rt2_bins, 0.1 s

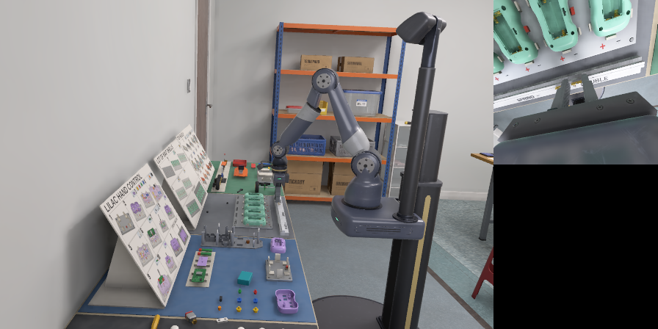R 397 -116 29, -1 1 -100, 0 -100 -1, 25. Base. Camera 542 1524 582, 0 -97 -24, -100 -1 4

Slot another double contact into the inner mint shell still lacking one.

0 128 128 128 128 128 128 203 128 128 128
